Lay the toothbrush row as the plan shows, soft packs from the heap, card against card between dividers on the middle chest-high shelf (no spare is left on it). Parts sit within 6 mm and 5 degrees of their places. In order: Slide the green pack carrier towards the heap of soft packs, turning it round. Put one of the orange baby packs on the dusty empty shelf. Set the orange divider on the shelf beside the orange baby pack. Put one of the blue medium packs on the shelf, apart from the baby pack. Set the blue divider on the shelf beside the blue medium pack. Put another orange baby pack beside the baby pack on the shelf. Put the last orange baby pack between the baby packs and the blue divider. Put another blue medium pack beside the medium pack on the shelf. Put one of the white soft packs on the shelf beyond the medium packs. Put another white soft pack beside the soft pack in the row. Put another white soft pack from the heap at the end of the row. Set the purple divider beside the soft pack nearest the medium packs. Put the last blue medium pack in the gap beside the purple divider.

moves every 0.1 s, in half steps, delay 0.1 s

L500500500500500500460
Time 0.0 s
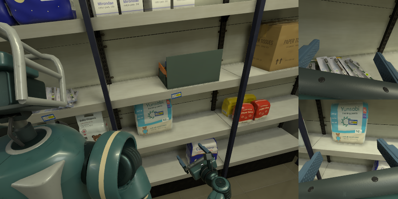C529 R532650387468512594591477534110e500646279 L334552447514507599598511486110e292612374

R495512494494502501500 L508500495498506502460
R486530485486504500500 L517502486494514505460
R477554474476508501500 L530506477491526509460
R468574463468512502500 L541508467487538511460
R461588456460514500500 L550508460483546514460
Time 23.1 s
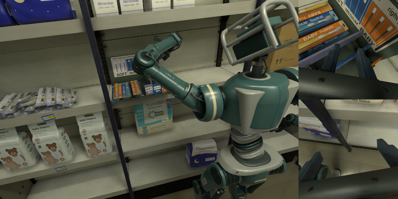C529 R683704473467577555586500551110e695639372 L495573499438567542556500583034e487547419

L430510447498534498500e438616430
L426512448498534498500e452622431
L420516447498534498500e468620433
L415520445496534500500
L414524447496532500500
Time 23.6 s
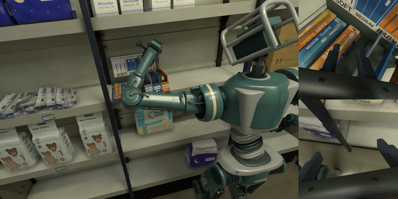C529 R683704473467577555586500551110e695639372 L475576485456568559580500560034e472578399

L416526449496528498500
L418528451494526499500
L420528455496526498500
L433524463496520498500e509528469
L451518471496514500500e506514481
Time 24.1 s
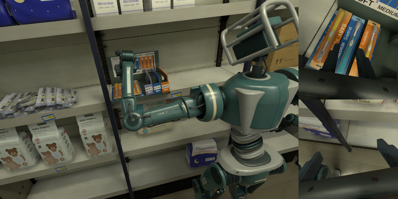C529 R683704473467577555586500551110e695639372 L452583471474571566593500537034e472600387

L472510483498510500500e503508492
L489502495
L498502498
hold
hold
B501498494
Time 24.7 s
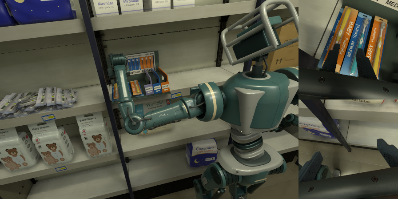C529 R683704473467577555586500551110e695638372 L447585468478572566595500531034e473602384

B503492479
B505486464
B506484458
B505487464
B503493481
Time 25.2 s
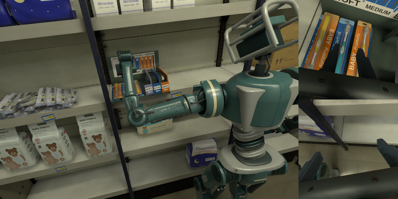C529 R696704468473577558591500541110e697638365 L460585488485572568598500521034e478602403

hold
hold
hold
hold
hold
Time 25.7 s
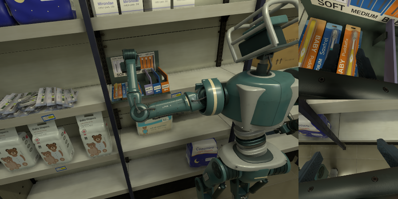C529 R698703467474577559592500540110e697638365 L462585491487572568598500519034e478602404

hold
L504516516494500499497
L508534535488500497500
L510548551483500496500
L510556557481502496500
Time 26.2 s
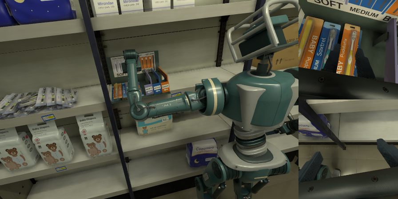C529 R698704467474577559592500540110e697638365 L463588495487575565598500519031e478600406

L507556544486502498500
L505550526492500499500
L501538512
L500528504500500500497
L500516500500500500497
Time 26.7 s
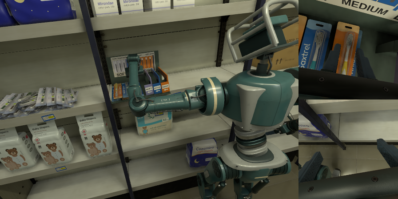C529 R698704467474577559592500540110e697638365 L465602505490582556598500519031e477595409

hold
L500500500
L500500500500500500497
hold
L500500500500500500497
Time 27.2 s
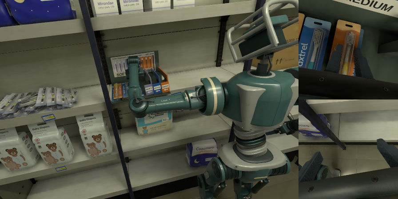C529 R698704467474577559592500540110e697638365 L465604505490582556598500519025e477596408

hold
L500500500500500500497
hold
L500500500500500500497
hold
hold
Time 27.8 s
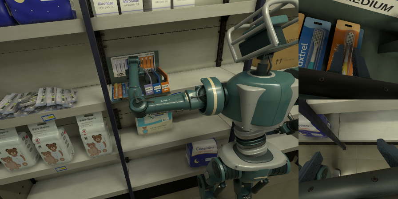C529 R698704467474577559592500540110e697638365 L465604505490582556598500519017e477596408

hold
L502474498500500500497
L504444496
L513418494
L526406497
L547408503
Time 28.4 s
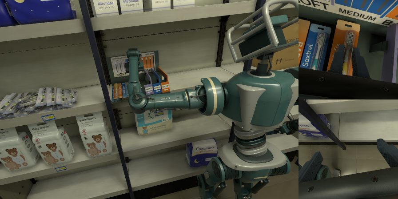C529 R698704467474577559592500540110e697638365 L467591504490582556598500519017e477592412

L569424508
L590454514
L603478519e506464521
L607496520
L609498520
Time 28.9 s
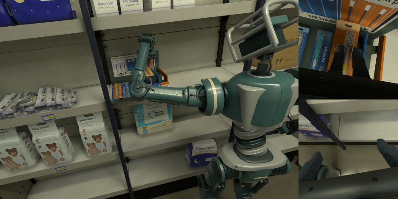C529 R698704467474577559592500540110e697639365 L489577507489582556598500519017e478581420

L609502522
L607502522
L609502524e521452542
L607504524e527446543
L605506524
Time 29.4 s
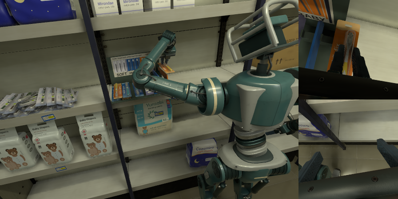C529 R698703467474577559592500540110e697638365 L519578513489582556598500519017e482569430

L606512528
L604516533
L604518533
L604518531e559458560
L604518533e565460559
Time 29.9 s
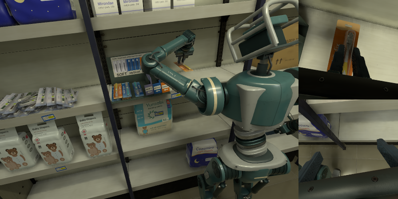C529 R698704467475577559592500540110e697638365 L548582522489582556598500519017e494557446

L602518533e571466560
L604520533
L604518533
L604518533
L602518531
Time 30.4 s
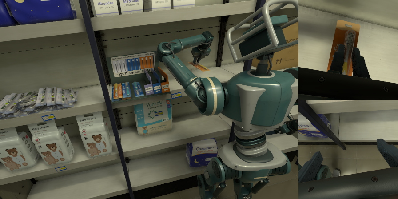C529 R698704467474577559592500540110e697638365 L577587531489582556598500519017e514548463

L604518531
L604518533
L602518533e600502533
L602518531
L602520531
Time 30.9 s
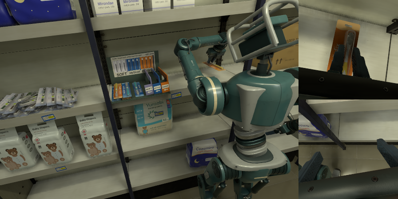C529 R698704467475577559592500539110e697638365 L606592540489582556598500519017e541547476

L594524530
L579528525
L546534515
L519536508
L502524504
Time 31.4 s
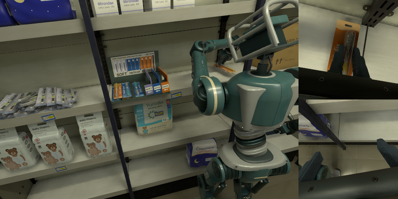C529 R698704467474577559592500539110e697638365 L626600546489582556598500519017e564554481

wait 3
L500498500
hold
L500498500
hold
hold
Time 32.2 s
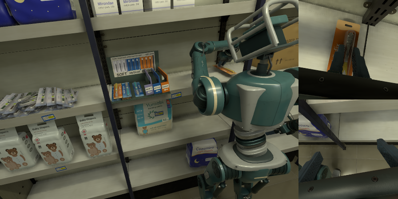C529 R698704467474577559592500540110e697638365 L626602546489582556598500519017e564555481

hold
L500502500
L502506498500498500500
L504510496
L506510495
L506510495
L504510496
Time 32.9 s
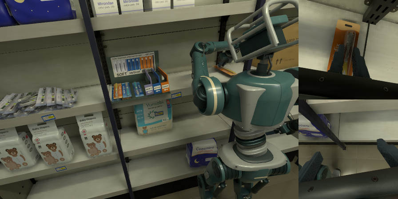C529 R698704467474577559592500540110e697638365 L627603545489582556598500520017e565556482

L504510496
L504510496
L504510496
L504508496
L504508498
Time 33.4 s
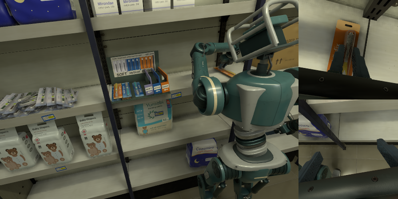C529 R698704467474577559592500540110e697638365 L628606544489582556598500520017e565556482

L502510500
L502510500
L500508500
L500506502
L498506504
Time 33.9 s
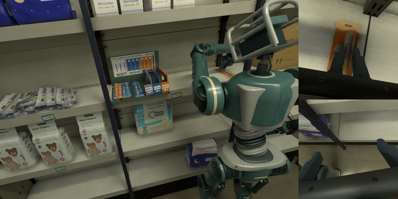C529 R698704467474577559592500540110e697638365 L628609544489582556598500520017e566557482

L498508504
L500500500
hold
hold
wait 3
L500500500500500500509
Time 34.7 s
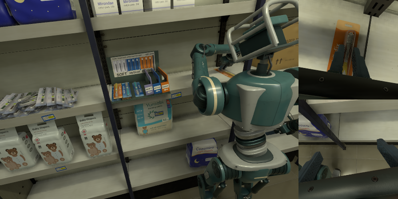C529 R698704467474577559592500540110e697638365 L628609544489582556598500520017e566558483

hold
hold
hold
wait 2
L494476499
L483454494500500500504
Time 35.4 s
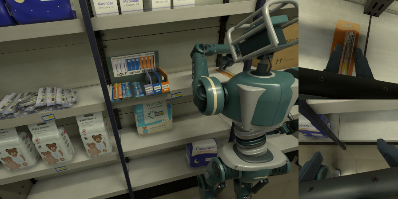C529 R698704467474577559592500540110e697638365 L628609544489582556598500520026e566558483

L452452483
L421462475502502500500
L402468471
L398474469502500500500
L400478467502500502500
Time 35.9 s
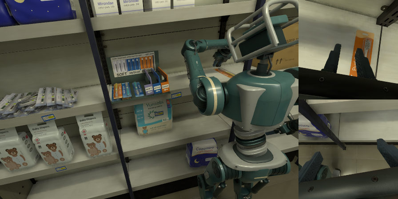C529 R698704467474577559592500540110e697638365 L612598539489581558598500519030e549550479

L398478467502500502500
L398478469502500502500e402490455
L396478469502500500500e406496448
L400478467502500500500
L398478467502500502500
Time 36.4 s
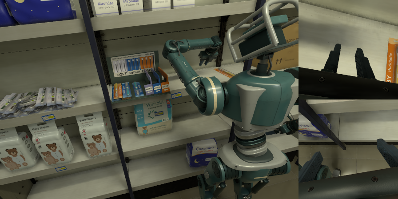C529 R698704467474577559592500540110e697638365 L584592530490579560598499518030e521547468

L398476469502500502500
L398478469502500502500
L400478469502500502500e428528432
L400478469502498502500e434532429
L398476467502498502500e438542428
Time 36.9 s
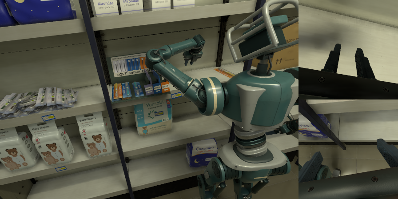C529 R698704467474577559592500540110e697638365 L556585521489577562598499518030e498554450

L398476467502500502500e444550430
L398478469e452552433
L398480469502500502500e459556436
L402484469504500502500e465558440
L408488470e474554447
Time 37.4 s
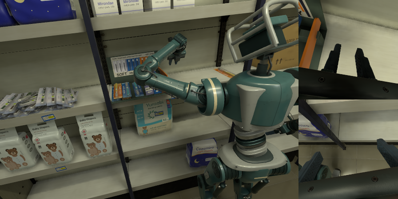C529 R698704467474577559592500540110e697638365 L528579512489576564598500517030e483568431

L427494478
L448498486
L475500493
L492498497
L500498500502500500500
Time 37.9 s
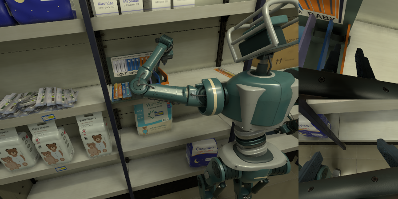C529 R698704467474577559592500540110e697638365 L511578507489575565599500517030e479578421

hold
hold
hold
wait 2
L500502500
hold
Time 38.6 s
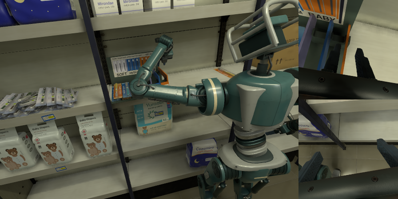C529 R698704467474577559592500540110e697638365 L511577507489574566599499517030e479578421

hold
hold
L500504504492500499500
L501508506484500498500
L499510510477498496500
L497514510471498495500
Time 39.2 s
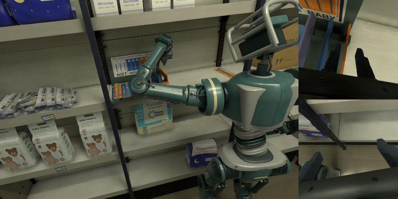C529 R698704467474577559592500540110e697638365 L511579507490578561599500517030e479576423

L497516510467500496500
L499516512467500496500
L499520510471498495500
L497524508475498497500
L497528506486500498500
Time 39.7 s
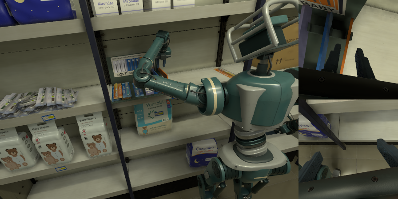C529 R698704467474577559592500540110e697638365 L510583510493593536598500519030e483569433

L498530504e498504498
L500520502e497502492
hold
L500500500
hold
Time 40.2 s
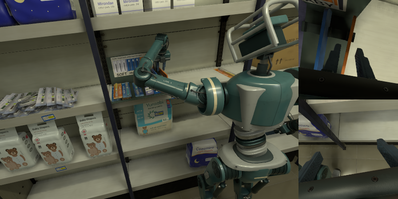C529 R698704467474577559592500540110e697638365 L510589511494595530598500519030e484568434

L500500500500500500470
hold
hold
hold
hold
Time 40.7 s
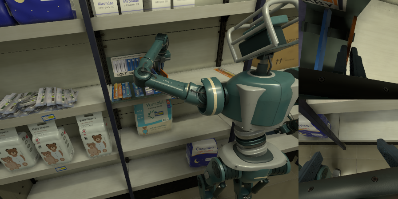C529 R698704467474577559592500540110e697638365 L510589511494595530598501519006e484568434

hold
hold
hold
L504478498
L511460495
L546464497
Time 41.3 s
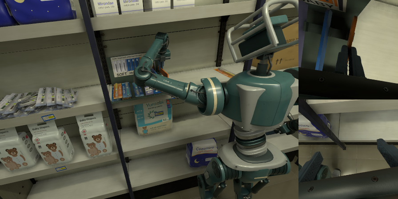C529 R698703467474577559592500540110e697638365 L510586511494595530598501519005e484568434

L581482503
L595496507500500500500
L600506511e532464537
L602510515500500498500e537462540
L603512519e544466547
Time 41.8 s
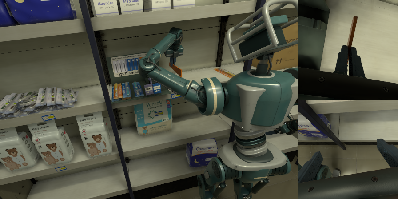C529 R698704467475577559592500540110e697638365 L533583513494595531598500519005e490559442

L601514519e548468549
L599516519
L599514519
L601514521
L601514519
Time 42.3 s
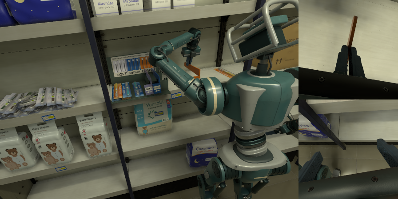C529 R698704467475577559592500540110e697638365 L561587518494595530598500519005e504551456

L599514519
L601514519e577480542
L601514519
L601514519
L599516519
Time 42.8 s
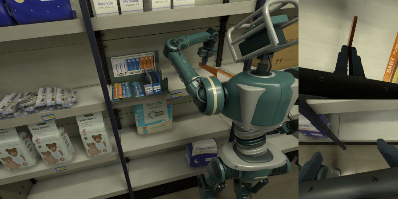C529 R698704467474577559592500540110e697638365 L589591524494595530598500519005e525546469

L601516519
L601514519
L599514519
L599514519
L591516518
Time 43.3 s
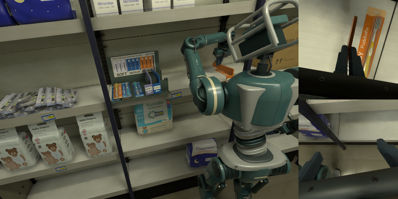C529 R698704467475577559592500539110e697638365 L617595529494595530598500519005e551547477

L580518515
L560522511
L539522508
L519514504
hold
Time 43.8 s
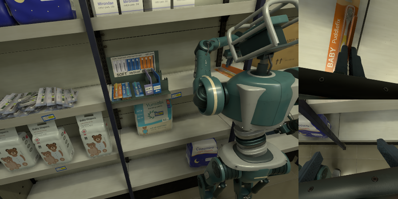C529 R698704467474577559592500539110e697638365 L634601532494595531598500519005e571553479

hold
L498500500
hold
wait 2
L498498500
hold
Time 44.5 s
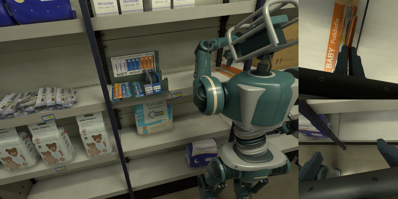C529 R698704467474577559592500540110e697638365 L634601532494595531598500519005e571554479

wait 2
L502502500
L504506502
L506508503
L506508503
L506508501
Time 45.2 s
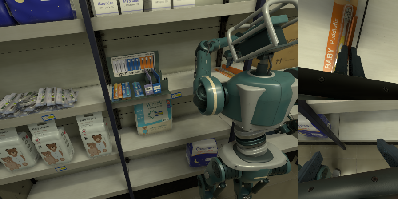C529 R698704467474577559592500540110e697638365 L634602533494595531598500519005e572554480

L506508501
L506508501
L504508502
L500506502
L498504500
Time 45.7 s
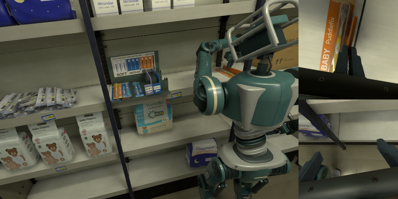C529 R698704467474577559592500540110e697638365 L636604533494595531598500519005e574556480

L500504500
L500506500
L500506500
L500506500
L500506500
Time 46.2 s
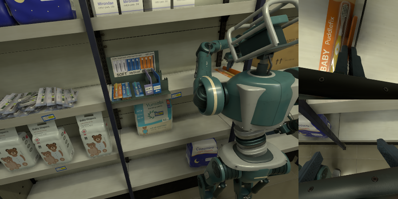C529 R698704467474577559592500540110e697638365 L636606533494595531598500519005e573556480

L500500500
hold
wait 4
L499500508
L496500517
L496498521
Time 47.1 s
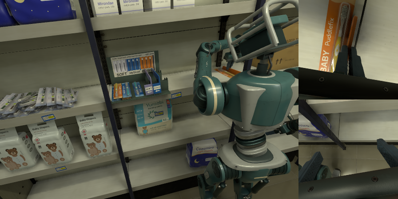C529 R698704467474577559592500540110e697638365 L636606535494595531598500519005e574557480

L496498519
L498498514
L498498514
L497500512
L497500510
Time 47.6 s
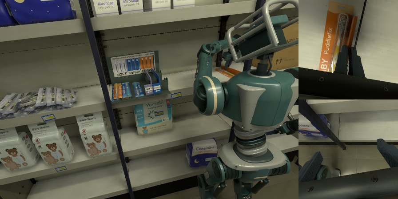C529 R698704467474577559592500540110e697638365 L635606539494595531598500519005e575558481

L497500508
hold
hold
L500500502500500500500
hold
hold
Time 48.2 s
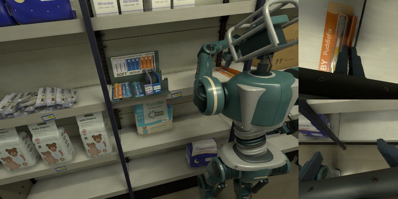C529 R698703467474577559592500540110e697638365 L635606539494595530598500519005e576559481

hold
L500500500
hold
hold
hold
L500500500500500500517
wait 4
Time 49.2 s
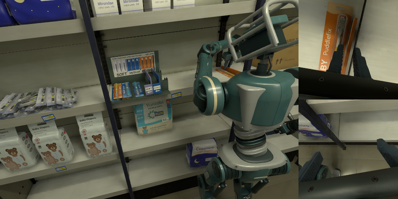C529 R698704467474577559592500540110e697638365 L635606539494595530598500519022e576559481

hold
L500500500500500500478
hold
hold
hold
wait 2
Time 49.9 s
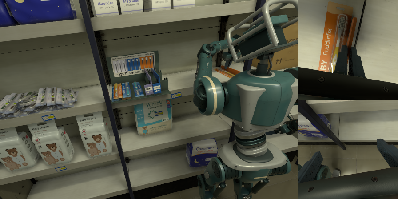C529 R698704467474577559592500540110e697638365 L635606539494595530598500519005e576559481

hold
L500498502500500502500
L498496504500498504500
hold
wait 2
L499498506
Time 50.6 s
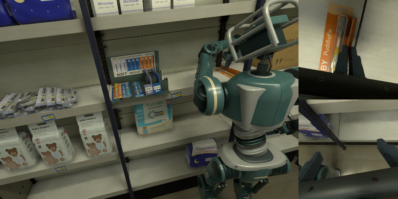C529 R698703467474577559592500540110e697638365 L635606540492595531598502519005e577559481

L497498510
L498496514
L500500502500500500500
L500498500
hold
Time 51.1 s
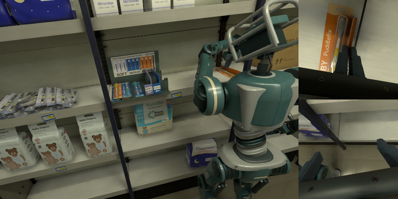C529 R698703467474577559592500540110e697638365 L635606540493595530598501519005e577560481

hold
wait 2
L500498498
L499496494
hold
hold
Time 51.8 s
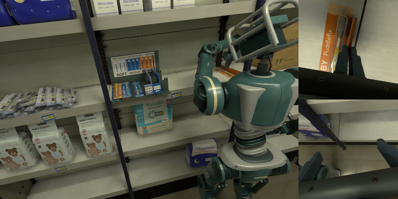C529 R698704467474577559592500540110e697638365 L635605540493595531598501519005e577559481

L500498500
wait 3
L498498504
L499498508
L499498508
L497498510
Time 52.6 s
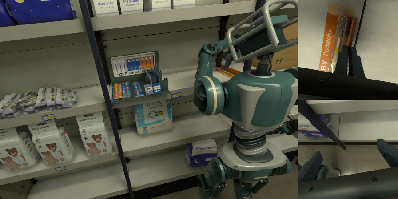C529 R698704467474577559592500540110e697638365 L635605540493595531598501519005e577559481

L497500506498500500500
L498500504
L499500506
L499500508
L497498510
